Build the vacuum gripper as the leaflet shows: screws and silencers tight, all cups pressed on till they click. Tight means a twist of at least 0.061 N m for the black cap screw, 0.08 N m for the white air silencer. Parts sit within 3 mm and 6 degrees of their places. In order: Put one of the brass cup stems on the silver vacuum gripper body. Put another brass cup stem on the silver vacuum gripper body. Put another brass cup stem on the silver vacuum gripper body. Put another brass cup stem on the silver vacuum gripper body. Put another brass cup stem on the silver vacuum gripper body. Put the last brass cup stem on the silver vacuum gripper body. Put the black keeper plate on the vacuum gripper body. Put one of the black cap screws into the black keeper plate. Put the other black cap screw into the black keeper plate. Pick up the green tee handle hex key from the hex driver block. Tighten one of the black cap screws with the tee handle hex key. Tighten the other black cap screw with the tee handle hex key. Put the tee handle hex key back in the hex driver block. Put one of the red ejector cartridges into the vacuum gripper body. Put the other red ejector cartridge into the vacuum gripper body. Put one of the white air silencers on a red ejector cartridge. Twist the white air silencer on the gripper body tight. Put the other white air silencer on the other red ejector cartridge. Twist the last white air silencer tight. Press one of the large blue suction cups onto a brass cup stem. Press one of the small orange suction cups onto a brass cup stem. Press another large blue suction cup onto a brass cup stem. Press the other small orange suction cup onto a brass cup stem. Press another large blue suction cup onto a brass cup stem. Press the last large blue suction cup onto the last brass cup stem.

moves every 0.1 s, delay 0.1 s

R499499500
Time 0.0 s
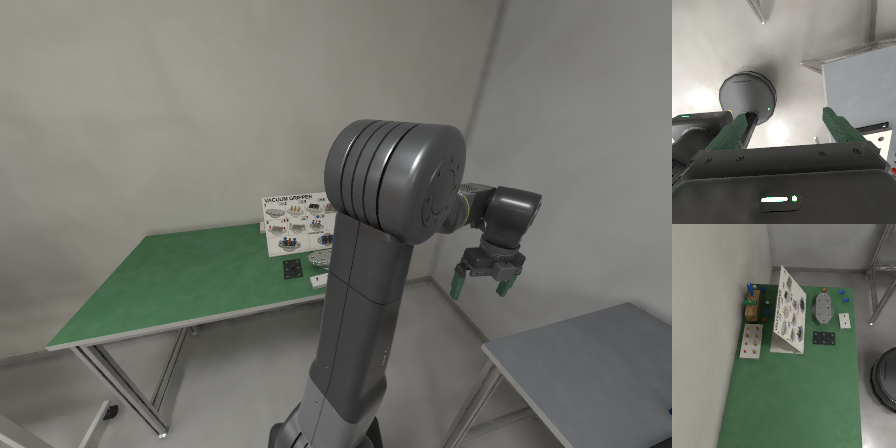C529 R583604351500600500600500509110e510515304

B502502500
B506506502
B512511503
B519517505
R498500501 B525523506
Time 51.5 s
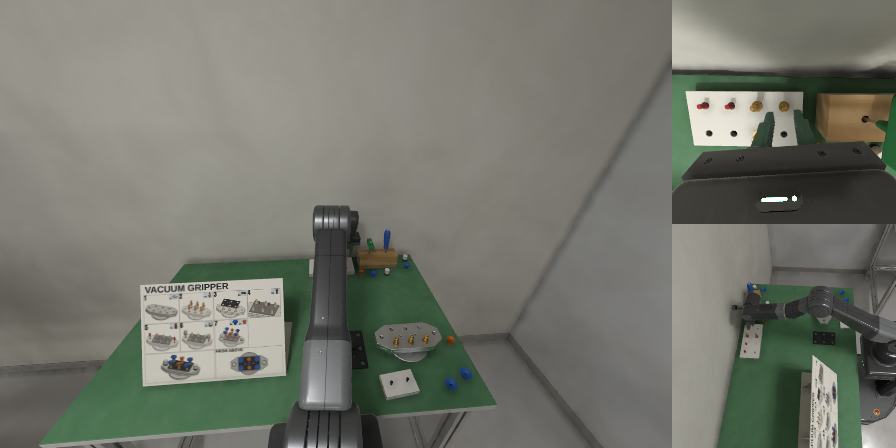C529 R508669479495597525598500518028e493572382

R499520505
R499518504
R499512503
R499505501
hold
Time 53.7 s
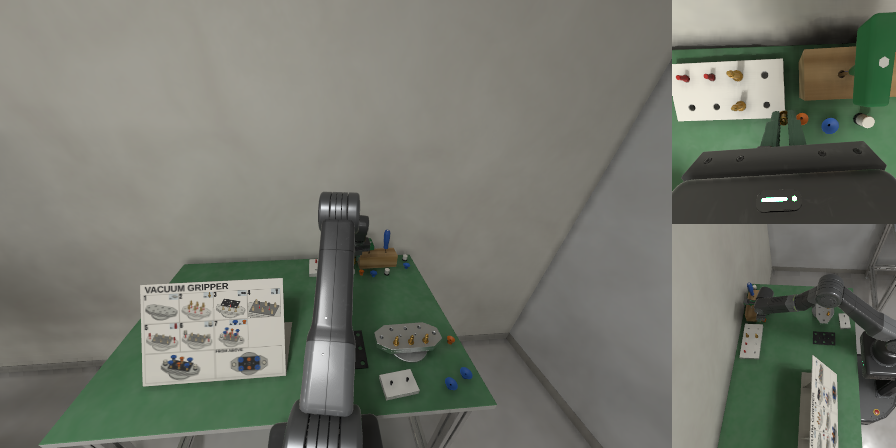C529 R519667462496596526599500513011e498559374

R528498453499504500500
R527497454499504500500
R527497454500503499500
R527498453500503499500
R527498453499503500500
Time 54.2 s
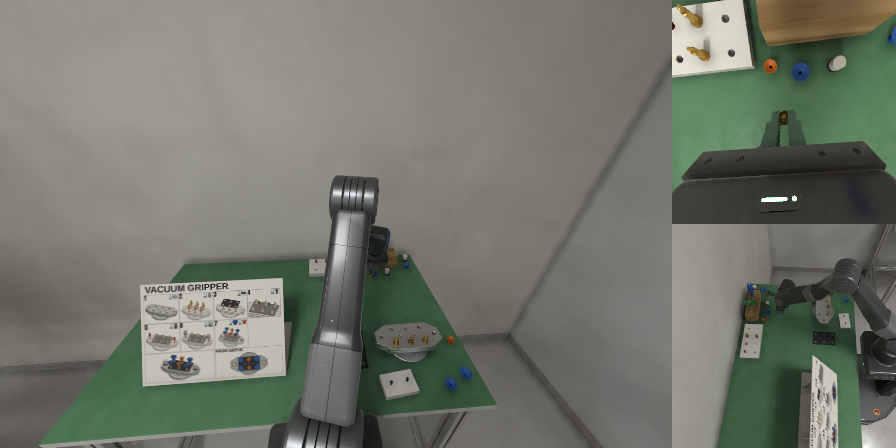C529 R534666438498597526600500507011e506546363

R527497454499503500500
R527497454500504500500
R527498453500504500500
R527498453500503500500
R527498454500503500500
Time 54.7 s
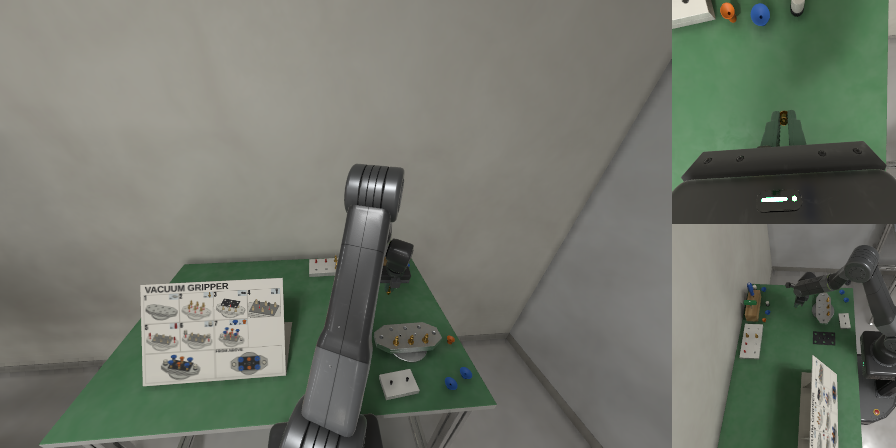C529 R550665413499597526600500500011e514537351

R527498454499503499500
R527498454499504499500
R526499455500504500500
R524502458500503500500
R518505467
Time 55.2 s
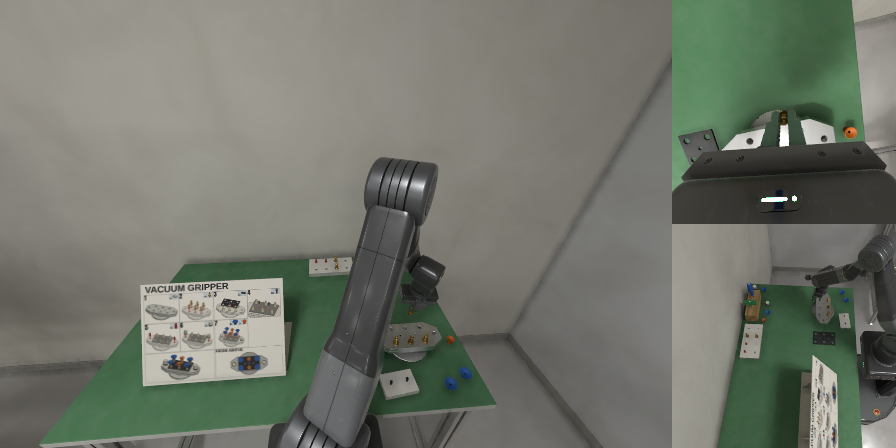C529 R565665389501597526600500494011e523532339

R511507480499501500500
R505506490499501500500
R501503496
hold
hold
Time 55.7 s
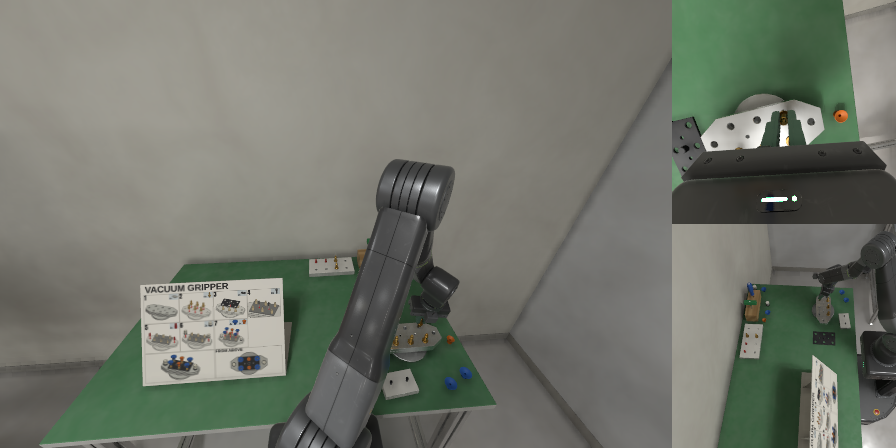C529 R569668381502597525600500493011e528532337

R499499500
hold
hold
R499499500
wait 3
R498500499
R499502499
R499504499
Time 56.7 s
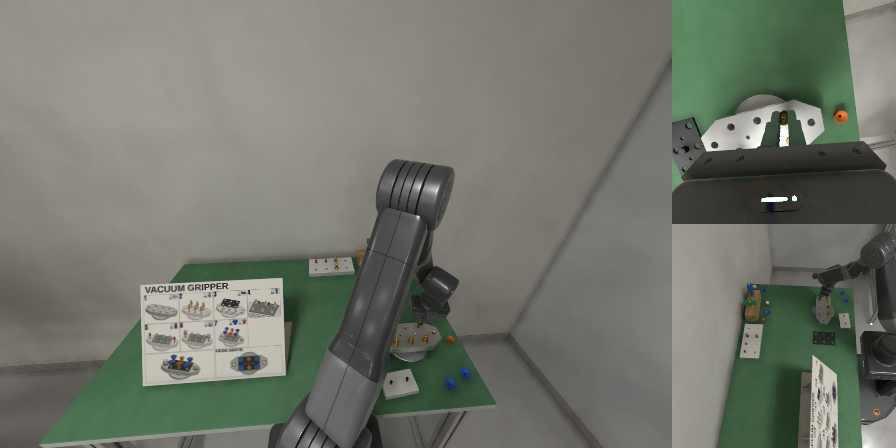C529 R569668382502597525600500493011e528532337

R499504499
R499504499
R499504499
R499504499
R499504499
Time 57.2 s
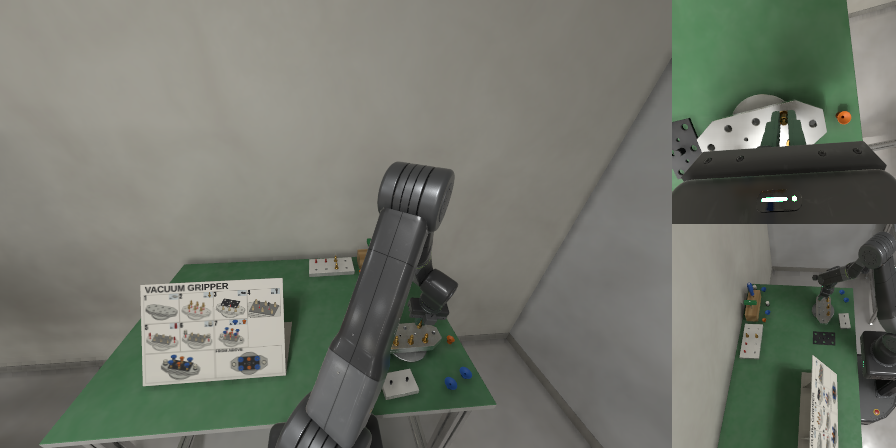C529 R569670382502597525600500493011e529534339

R499504499
R499504499
R499503499
hold
hold
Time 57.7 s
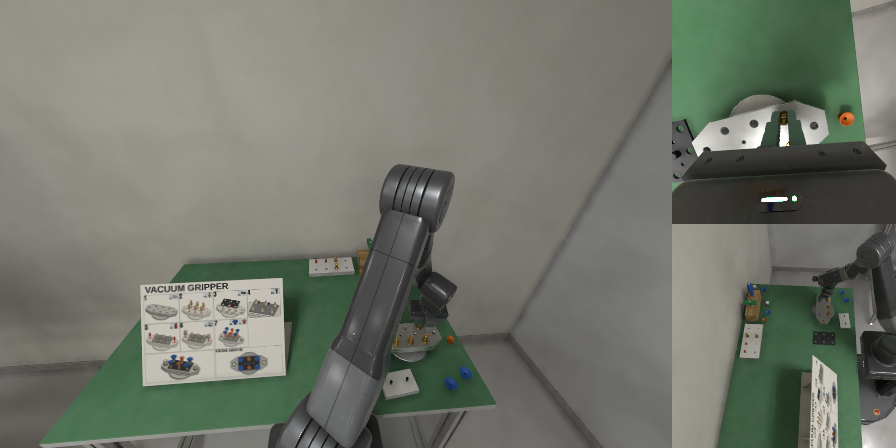C529 R569673382502597525600500493011e530535340

R499499499
hold
hold
hold
R499499499500500500514
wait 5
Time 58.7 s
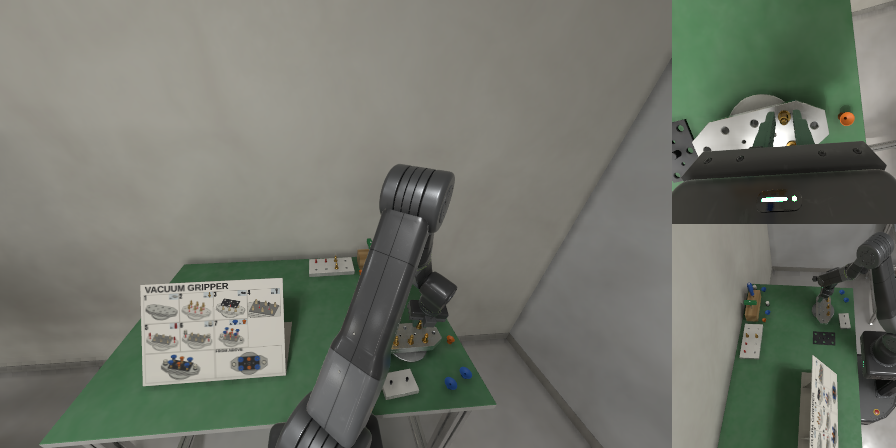C529 R569673381502597525600500492025e530535340

R499497500
R499492499
R499485499
R499477499
R495474504500500499504
R486479514499500500500
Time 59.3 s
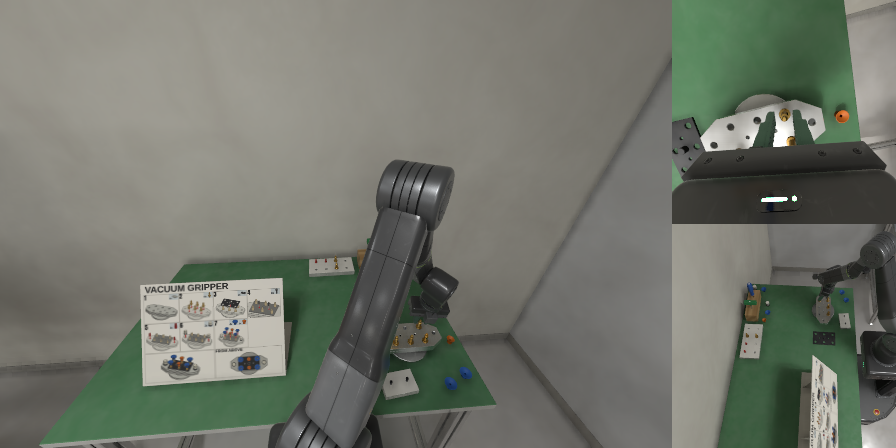C529 R569667381502597525600500492025e527532336

R477487525498500500500
R471493534497500500500
R466497538496500500500
R465500540497500500500
R464502540497500501500
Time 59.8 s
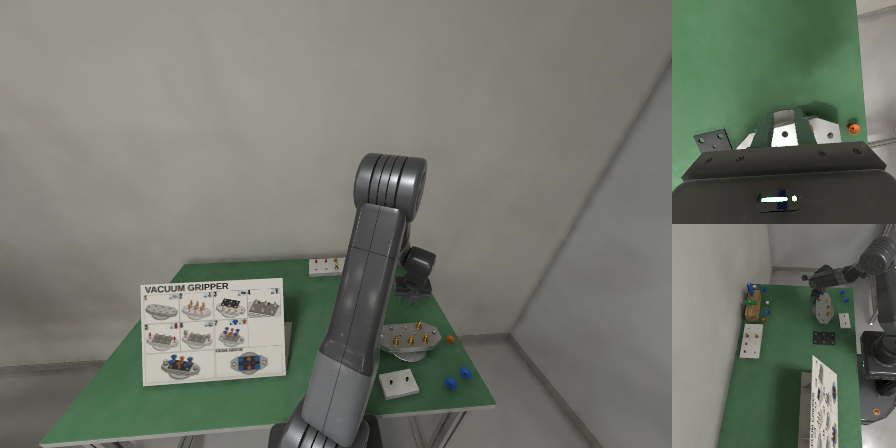C529 R557660396502598521600500492029e517530340

R465502539497500501500
R465501539497500500500
R465501539497500500500
R465502539497500501500
R465501539497500501500
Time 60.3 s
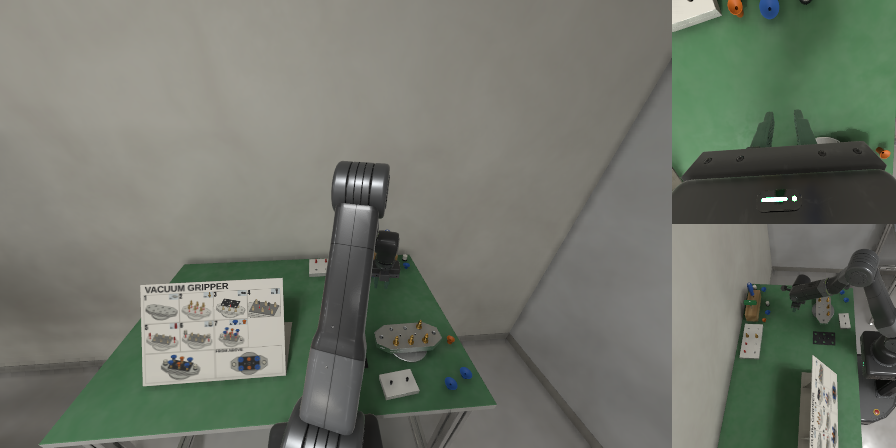C529 R538661418502599514600499492029e507536352

R465501539497500501500
R465501540497500500500
R465502540497500500500
R465502539497500501500
R466502539497500501500
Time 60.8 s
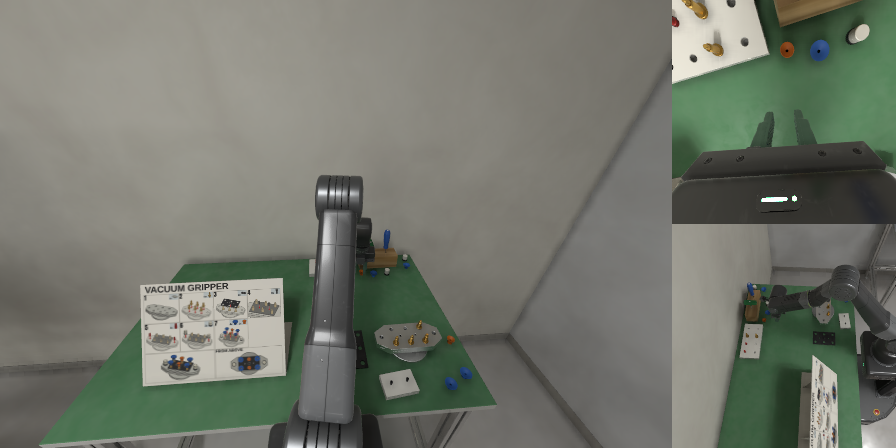C529 R517663442501600507600499492029e495550367

R466502539497500501500
R466503538498500500500
R469505535498500500500
R474507528498499501500
R484509518
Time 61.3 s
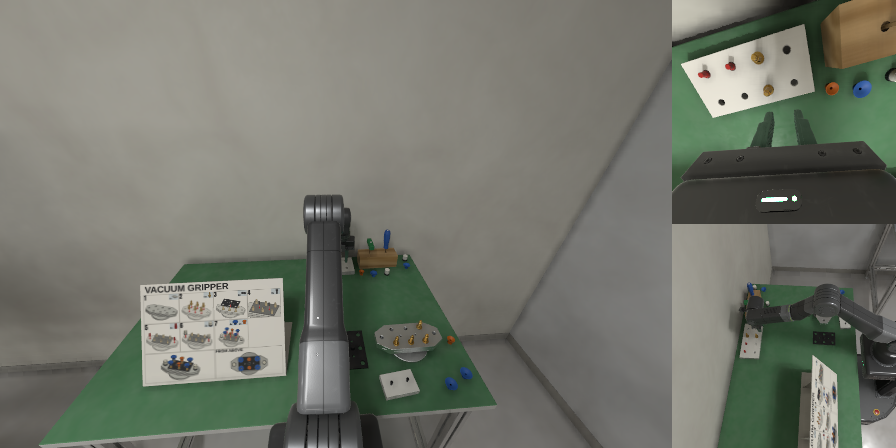C529 R501664460501600501600499492029e488564377

R492507509500500500500
R497503503
hold
hold
hold
hold
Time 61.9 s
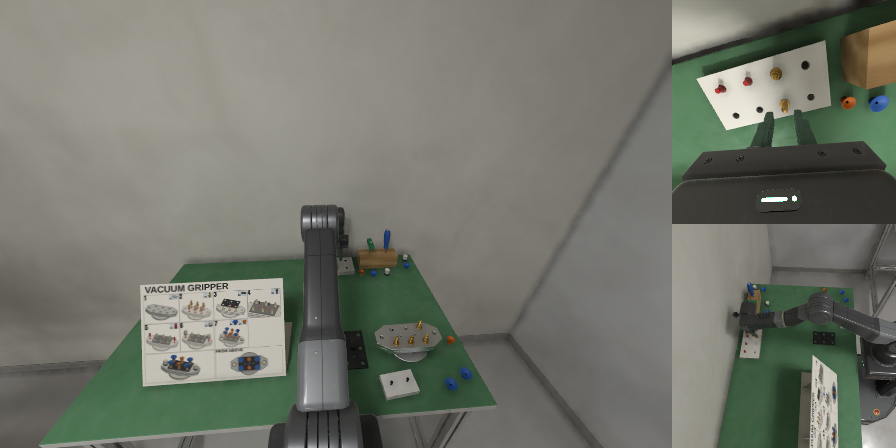C529 R496668466500600500600500492029e485571381

R501499499
R502499498
hold
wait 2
R499504499
R499510499
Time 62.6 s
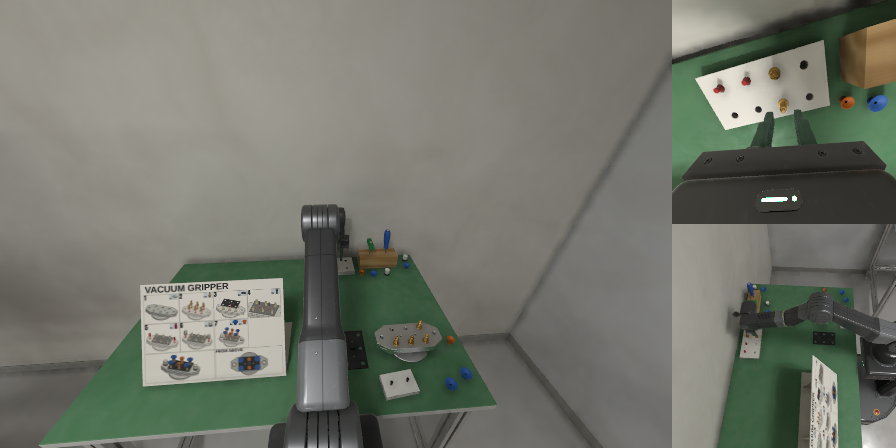C529 R497668466500600500600500492029e486571381

R500517499
R500521499
R500518499
R500513499
R500505499
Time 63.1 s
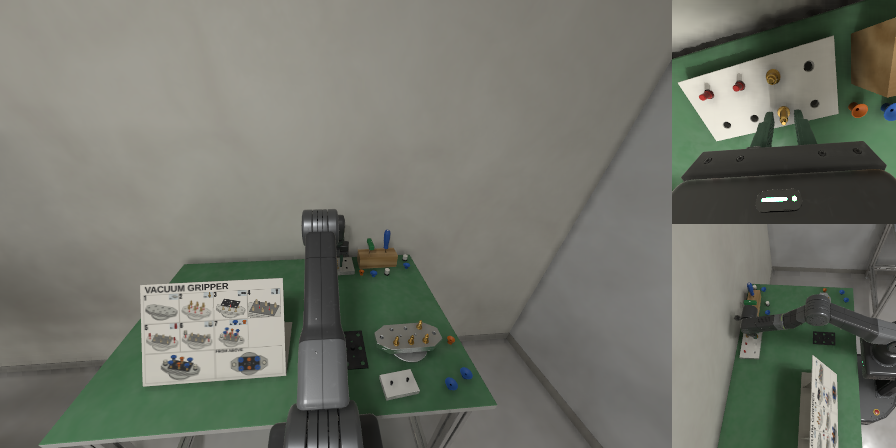C529 R496677466500600500600500492029e485575383

R500501499
R500499499500500500472
hold
hold
hold
hold
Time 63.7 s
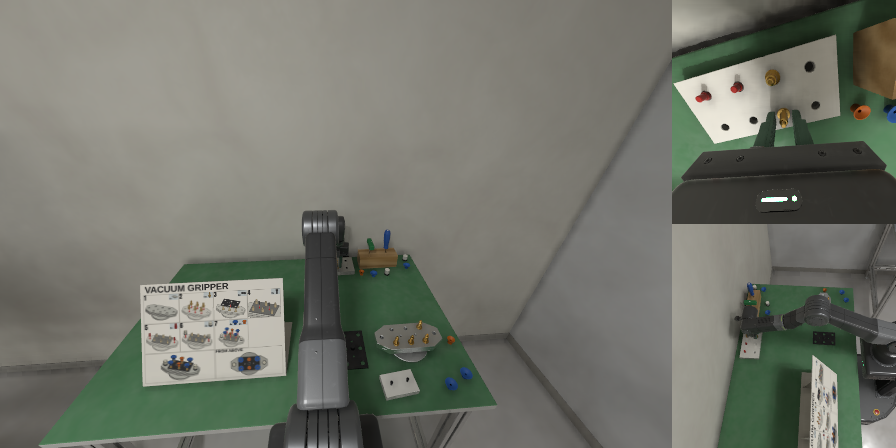C529 R497678466500600500600500492013e485576384

hold
R500498499
R500493499
R500486498
R502479495
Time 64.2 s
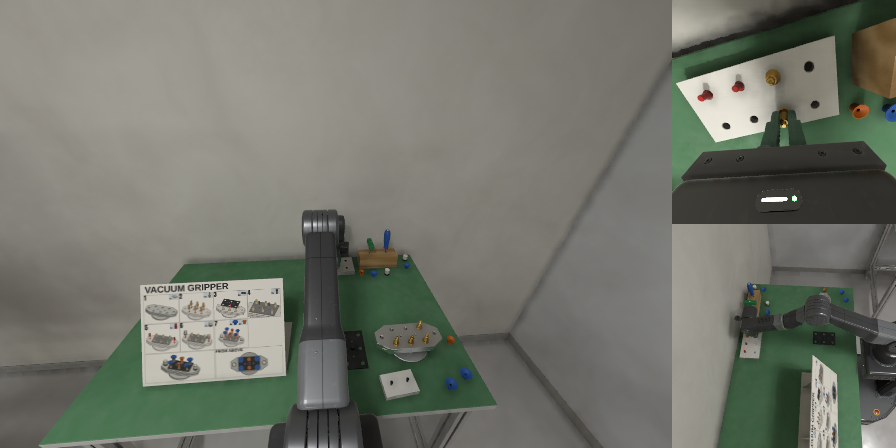C529 R497677465500600500600500492011e485576383

R506476490
R515480478
R523486466
R528491458
R530494456
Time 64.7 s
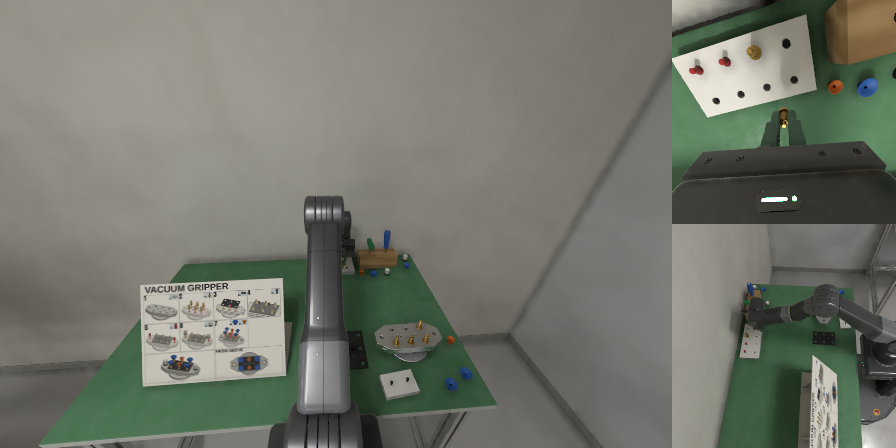C529 R504667455500600501600500492011e489563377

R530497456
R530498456
R530497455
R530497455
R530497455
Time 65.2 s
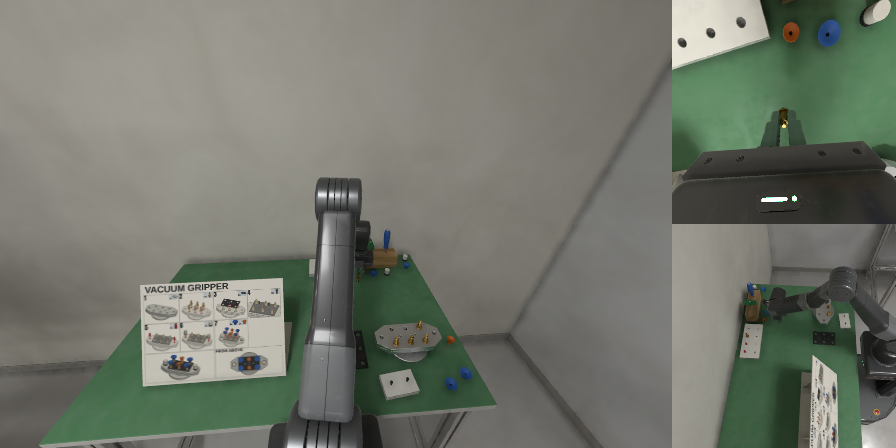C529 R521666431500600501600500492011e498548365

R530497455
R530497455
R530498456
R530498456
R529497456
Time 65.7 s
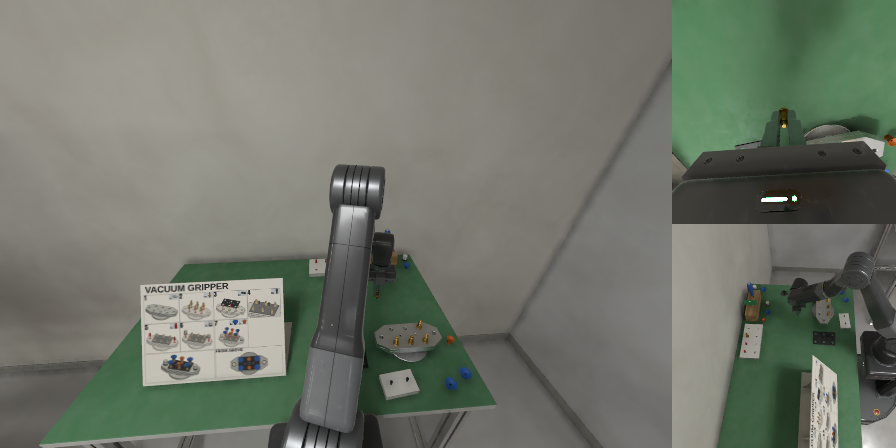C529 R538665408500600501600500492011e507538354

R529497455
R529498456
R528501459
R524504464
R516506475
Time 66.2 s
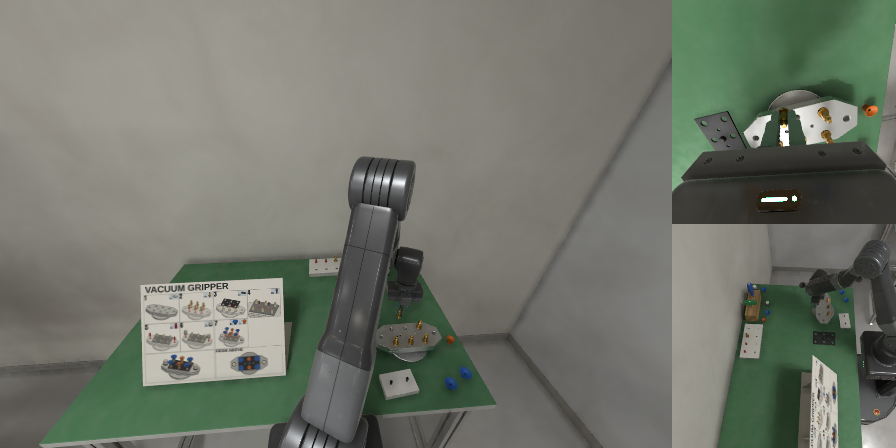C529 R553665385500600501600500492011e516532344

R508507486
R502505494
R500501497
hold
hold
